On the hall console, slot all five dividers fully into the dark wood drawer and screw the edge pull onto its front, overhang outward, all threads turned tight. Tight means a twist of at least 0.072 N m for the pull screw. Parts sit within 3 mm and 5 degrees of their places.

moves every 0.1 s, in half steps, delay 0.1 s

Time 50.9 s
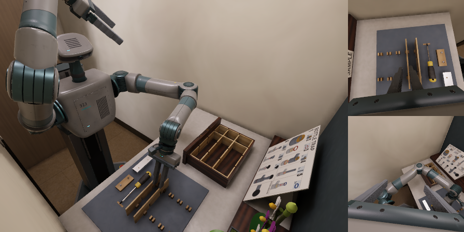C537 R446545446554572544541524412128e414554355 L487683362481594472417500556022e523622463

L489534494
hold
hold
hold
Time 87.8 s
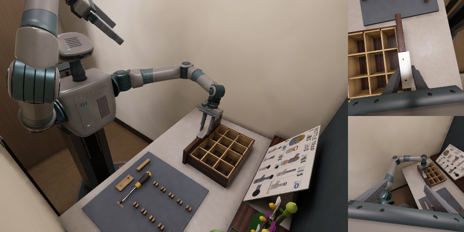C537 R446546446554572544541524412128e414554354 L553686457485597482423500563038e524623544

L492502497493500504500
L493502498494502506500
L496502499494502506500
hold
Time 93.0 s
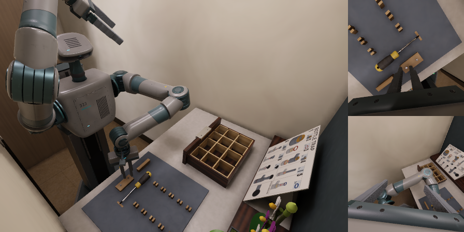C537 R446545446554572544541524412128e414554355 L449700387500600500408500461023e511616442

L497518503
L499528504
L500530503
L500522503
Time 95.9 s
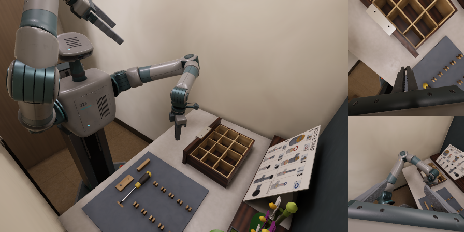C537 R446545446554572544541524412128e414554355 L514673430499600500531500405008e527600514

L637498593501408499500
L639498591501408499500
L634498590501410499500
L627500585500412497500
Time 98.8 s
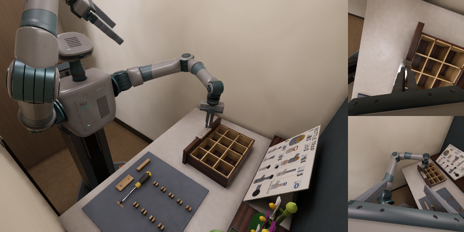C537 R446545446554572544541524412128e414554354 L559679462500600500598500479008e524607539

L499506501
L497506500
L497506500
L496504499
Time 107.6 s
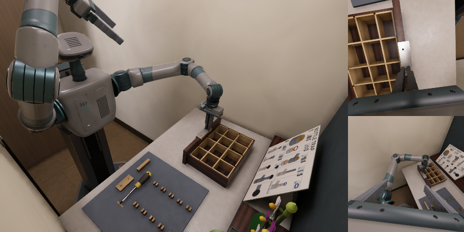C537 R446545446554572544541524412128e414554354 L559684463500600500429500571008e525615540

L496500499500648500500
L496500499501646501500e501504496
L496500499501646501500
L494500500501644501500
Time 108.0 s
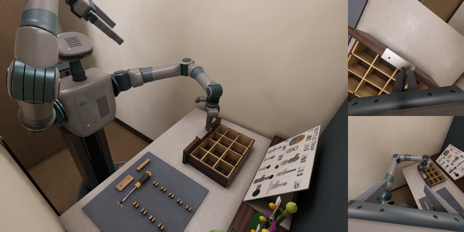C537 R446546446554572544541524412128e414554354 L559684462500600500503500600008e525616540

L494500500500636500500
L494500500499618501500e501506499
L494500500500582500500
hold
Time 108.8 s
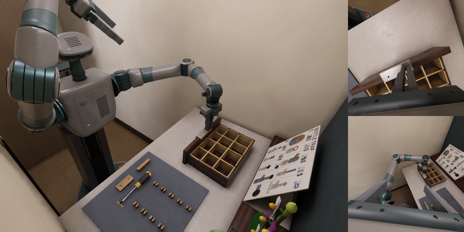C537 R446546446554572544541524412128e414554354 L559684462501600500583499556008e525616540

L497498500
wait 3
L497498500500500500516
hold
hold
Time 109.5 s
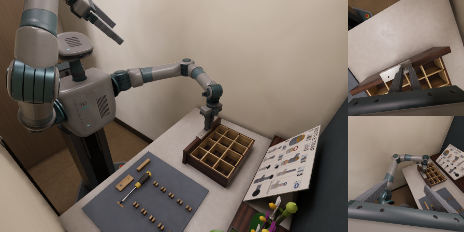C537 R446545446554572544541524412128e414554354 L559685462500600500583500555024e525616540

L497496500
L496490499
L496478499
L485464493500496500500
L464450477500484500500
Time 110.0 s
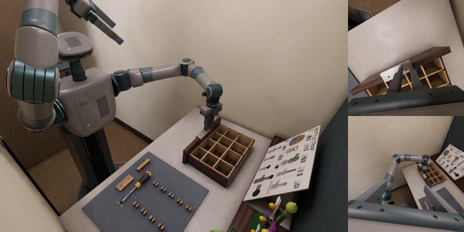C537 R446545446554572544541524412128e414554354 L559684462500600500583500555024e525616540

L436448457500470500500
L403466432500454500500
L380488416500442500500e514480445
L367504406500434500500e517482431
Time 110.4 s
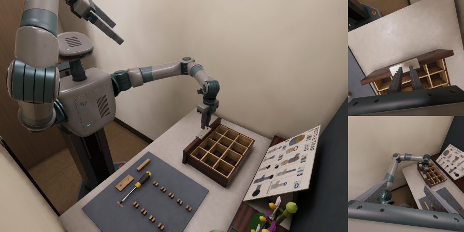C537 R446545446554572544541524412128e414554354 L551677457501600500575500566024e525613538

L361510403499430501500e517482420
L361510403500430503500
L360510405500430503500
L360508402499430501500
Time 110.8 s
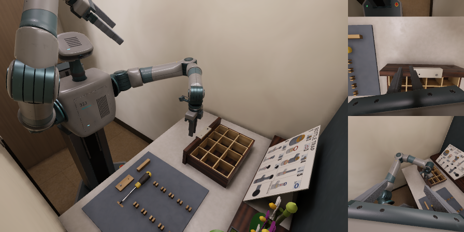C537 R446546446554572544541524412128e414554354 L530678441501600500545499589024e528610526

L359508403499430501500e506480374
L359506403499430501500
L359504403499430501500
L360506402499430501500
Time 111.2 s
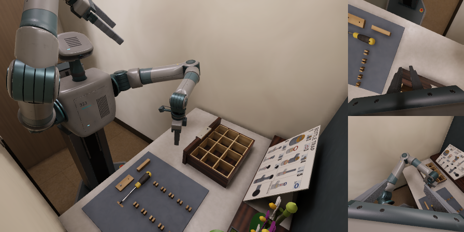C537 R446545446554572544541524412128e414554355 L508679425501600500508500600024e529606507

L360506402499430501500e475480348
L361510403499428501500e466480347
L361512403499428501500
L361516403500430500500
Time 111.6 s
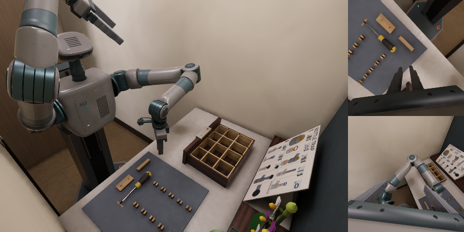C537 R446546446554572544541524412128e415554355 L486681409500600500470500595024e526603482

L361518403500430500500
L361520406500430500500
L364524406497430500500e420502357
L368530410497432500500e416506367
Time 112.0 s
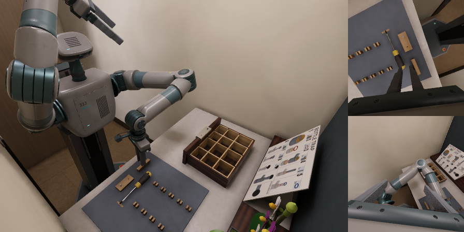C537 R446545446554572544541524412128e415554355 L464684393501600501435499576024e516601457

L385542422497438500500e420514386
L412562441497456500500
L444572462497474500500
L471568481
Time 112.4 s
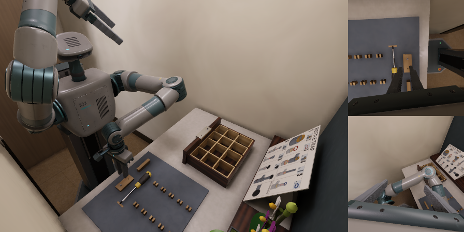C537 R445545445554572544541524412128e415554355 L445690380501600501413500550024e503603436

L489552494
L496530501499498501500
hold
hold
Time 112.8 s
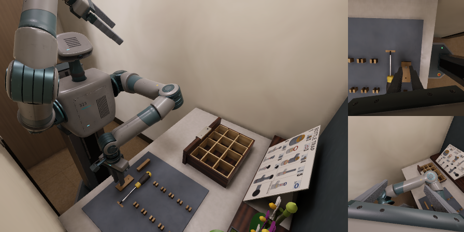C537 R446545445554572544541524412128e414554355 L441700377500600500411500545024e501609432

hold
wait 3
L500498503
L501498504
hold
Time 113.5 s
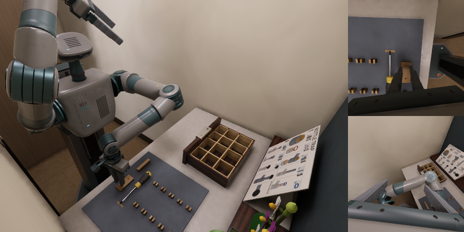C537 R446545445554572544541524412128e414554355 L441700377500600500411500545024e501609432

hold
hold
L500510503
L499520501
L499528501
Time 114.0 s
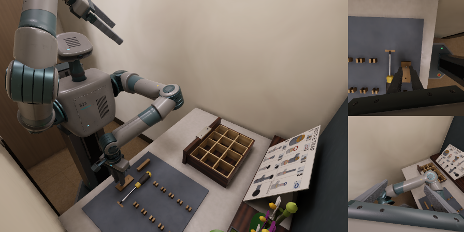C537 R446545445554572544541524412128e414554355 L441701378500600500411500545024e501609432

L499528501
L499520501
L499512501500500500476
hold
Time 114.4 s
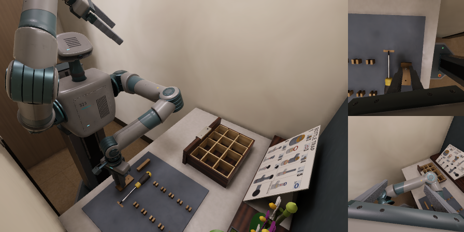C537 R446545445554572544541524412128e414554355 L441705378500600500411500545024e501612432

hold
hold
L500498503
L500488503
L500472503
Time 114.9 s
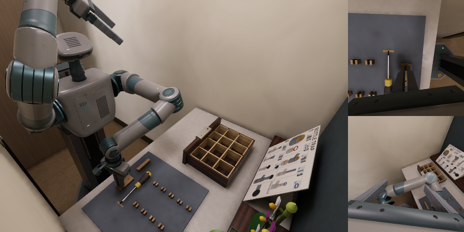C537 R446545446554572544541524412128e414554355 L441706377500600500411500545008e501613431

L500450503
L501430504500498500500
L514420512500488500500
L529416522500474500500
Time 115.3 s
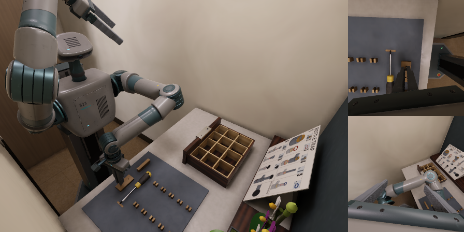C537 R446545445554572544541524412128e414554355 L442698378500600500410500544008e501609432

L557422539500450500500e539440566
L583430556500426500500
L606444572500406500500
L618452581500396500500
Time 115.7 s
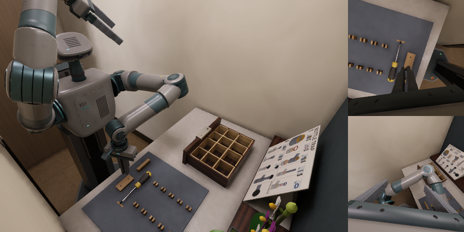C537 R445545445554571544541524412128e414554355 L451686384500600500401500517008e506599441

L622446582501392499500
L620438581501392499500
L620442581501392499500e540452634
L622454582501390499500e533458635
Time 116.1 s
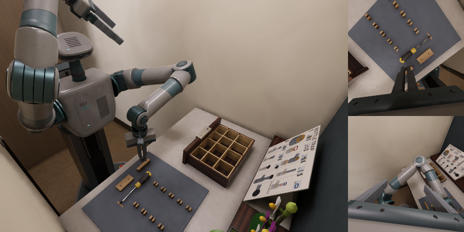C537 R446546446554572544541524412128e414554354 L471677397500600499409500458008e516592462

L623472584501388499500
L625486585500388500500
L626494584500388500500
L626496584500388500500
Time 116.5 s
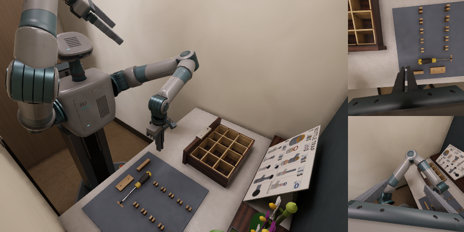C537 R446545446554572544541524412128e414554354 L491673410500600499451499413008e522586484

L625498585501386499500e510500610
L623498584501386499500e504500602
L625498582501386499500
L625498582501388499500
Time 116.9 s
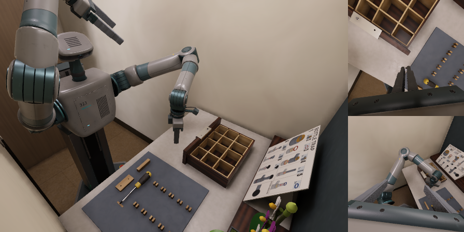C537 R446545446554572544541524412128e415554354 L512673424500600499513499401008e524587504

L625498582501388499500
L622498582501390499500
L613498577501396499500e495508561
L602500568501406499500e495508547
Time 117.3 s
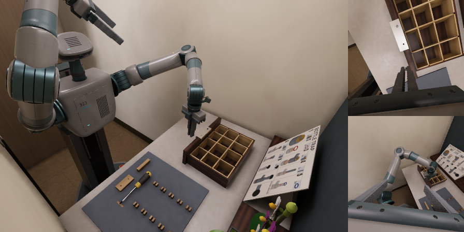C537 R446546446554572544541524412128e415554354 L532673437499600499569500427008e524589519

L580508554501426499500e497508531
L557520539501446499500
L534530523501468499500
L517534512
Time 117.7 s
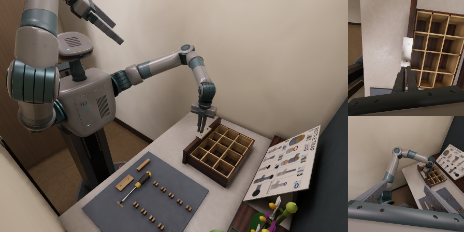C537 R446546446554572544541524412128e414554354 L545675446499600500592500461008e523590526

L506524506
hold
hold
L497500500
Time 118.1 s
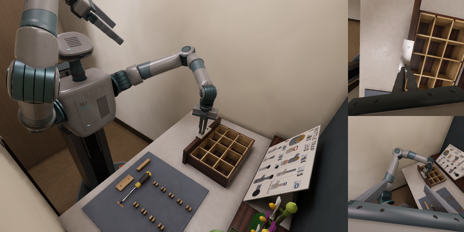C537 R446546446554572544541524412128e414554354 L547679447500600500594500465008e523592526

hold
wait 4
L496496499
L494496497
hold
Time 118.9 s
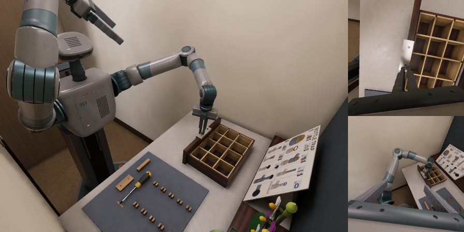C537 R446545446554572544541524412128e414554354 L547679447500600500594500465008e523592526

hold
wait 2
L497498503
L500500506
L501500510
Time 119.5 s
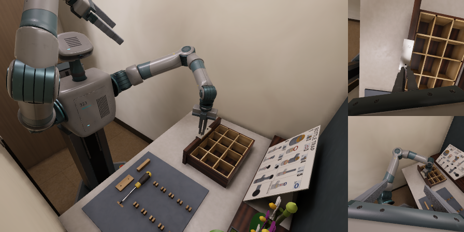C537 R446546446554572544541524412128e414554354 L547679447500600500594500465008e523592526

L501502513
L500504511
L498504507
L499506501
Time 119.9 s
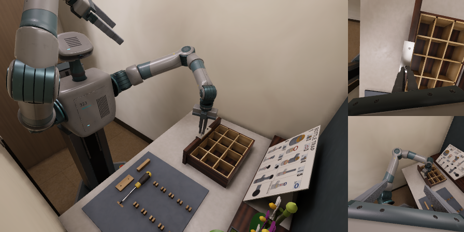C537 R446546446554572544541524412128e414554354 L547679448500600500594500465008e523593528

L497506500
L497506500
L497506500
L497504500
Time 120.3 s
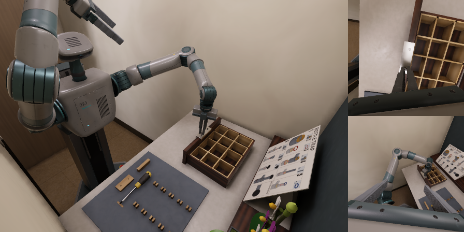C537 R446546446554572544541524412128e414554354 L548681449500600500594500465008e524593528

L497504500
L496506499
L496508499
L496512499
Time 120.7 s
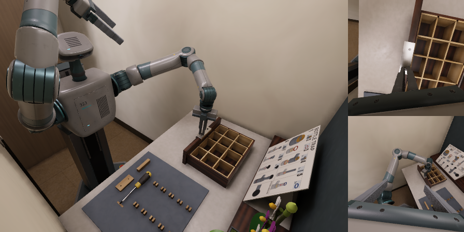C537 R446545446554572544541524412128e414554354 L548682449500600500594500465008e524594528

L499512499
L497510500
hold
hold
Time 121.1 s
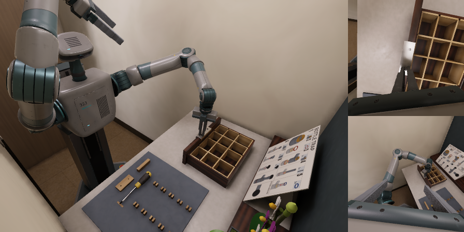C537 R446546446554572544541524412128e414554354 L548684449500600500594500465008e524595528

L497500500500532500500
L497500500500568500500e503508497
L497500500500604500500
L497500500500626500500
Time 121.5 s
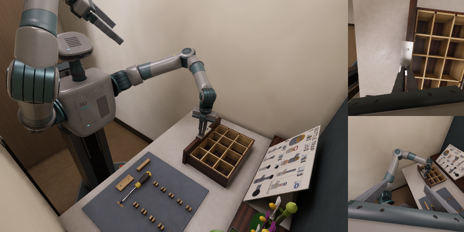C537 R446546446554572544541524412128e414554354 L548684449500600500588500452008e524596528

L497500500500638500500e506518500
L497500500500644500500
L497500500500646500500
L499500499500648500500e504518501
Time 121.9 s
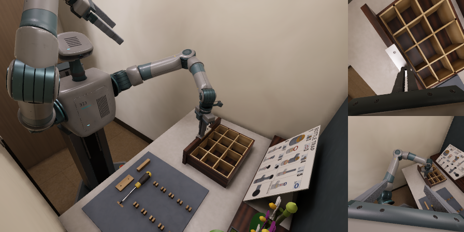C537 R446545446554572544541524412128e415554354 L547684449500600500535500406008e525598528

L499500499499648501500
L499500499499646501500
L497500497497646500500e503514503
L497500497499646499500
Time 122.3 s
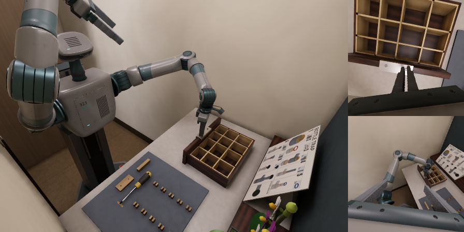C537 R446545446554572544541524412128e415554354 L547684449500600501455500410008e525601529

L497500497499648499500
L497500497500648500500
L497500497499646501500e504516499
L496500496499646501500
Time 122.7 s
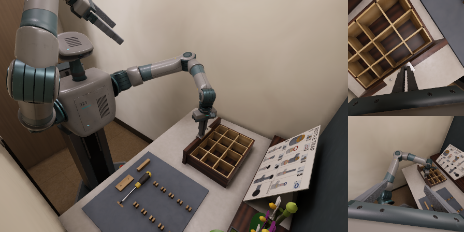C537 R446545446554572544541524412128e415554354 L548684449501600500404501471008e526603530

L496500496499646501500
L496500496499648501500e503512497
L496500496499648501500
L494500497499648501500
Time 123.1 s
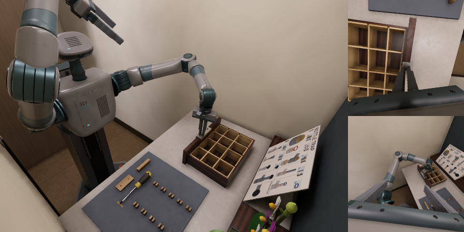C537 R446546446554572544541524412128e415554354 L548684449500600500413500549008e526605530

L494500497499646501500
L494500497500646500500e503512497
L494500497500646500500
L494500497500648500500
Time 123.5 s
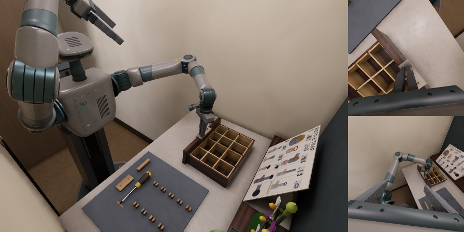C537 R446546446554572544541524412128e414554354 L548684449500600500476500597008e526607531

L494500497500648500500e503510497
L494500497501646501500
L493500498501634501500
L493500498501618501500
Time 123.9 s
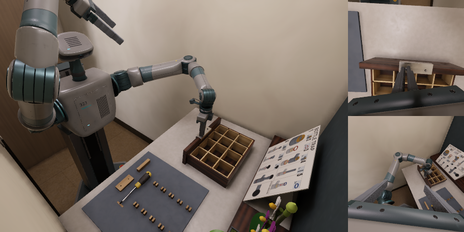C537 R446545446554572544541524412128e414554354 L548684449501600500554500584008e526608531

L494500500499582501500
hold
hold
hold
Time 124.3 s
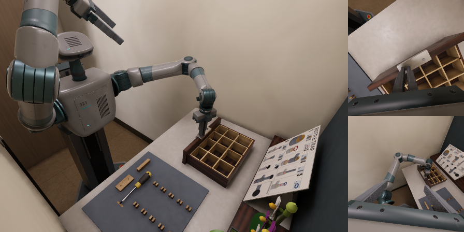C537 R446546446554572544541524412128e414554354 L548684449500600500589500546008e527610531

hold
hold
L494498500501468501510e500490492
L494498500501432501507
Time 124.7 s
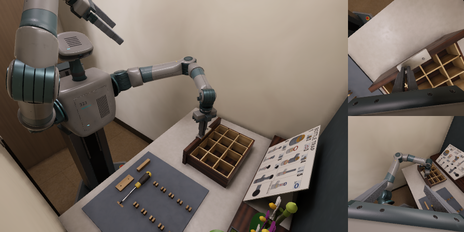C537 R446545446554572544541524412128e415554354 L548684449500600500590500544008e527610531

L497498500500396500500
L499496499500376500500
L497498500500366500500e500492494
L497498500500362500500
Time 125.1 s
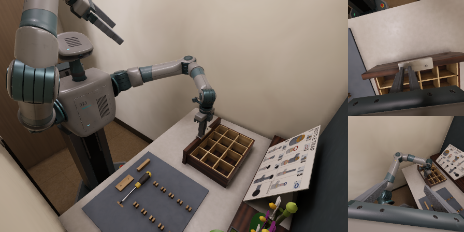C537 R446545446554572544541524412128e414554354 L548685449500600500560500580015e526608531

L497498500500360500500
L497496500500360500500
L497496500500360500500e499490496
L499496501500360500500
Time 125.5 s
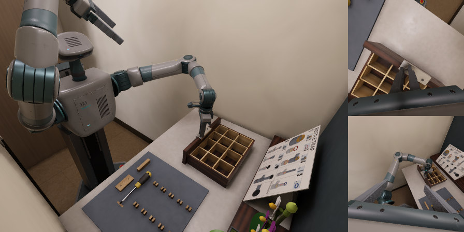C537 R446545446554572544541524412128e414554354 L548685449500600500487500599015e526607531

L497496500500360500500
L497498500500360500500e500490492
L497498500500360500500
L497498500501360499500
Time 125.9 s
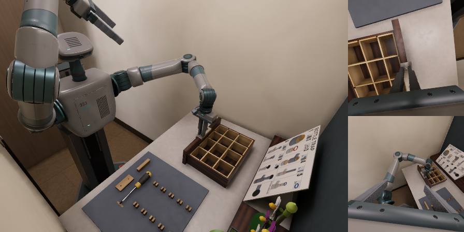C537 R446545446554572544541524412128e414554354 L548684449500600500421500561015e526605531

L497496500501360499500e499486493
L497498500500360500500
L497498500500360500500
L497498500500360500500e499488493
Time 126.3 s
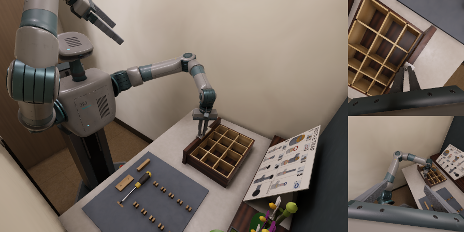C537 R446546446554572544541524412128e414554354 L548685449500600500401500488015e526603530

L497496500500360500500
L497496500501360499500
L497496500501360499500e499486493
L497498500500360500500
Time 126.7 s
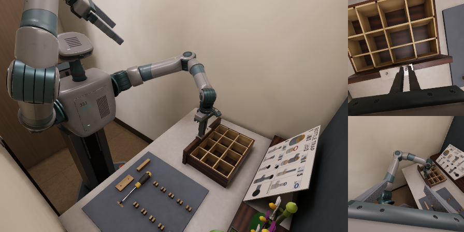C537 R446546446554572544541524412128e414554354 L548684449500600500438500421015e525601530

L497498500499360499500
L497498500500360500500e497484491
L497498500500360500500
L497496497500360500500
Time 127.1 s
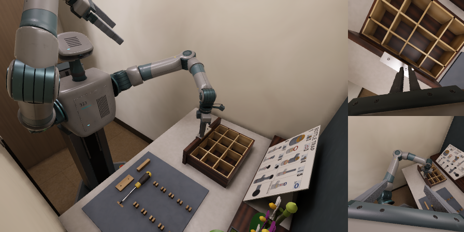C537 R446546446554572544541524412128e414554354 L548685449500600500512500401015e525599529

L497496500501360499500
L497498500501362499500e499482487
L497498500500370500500
L497498500500390500485
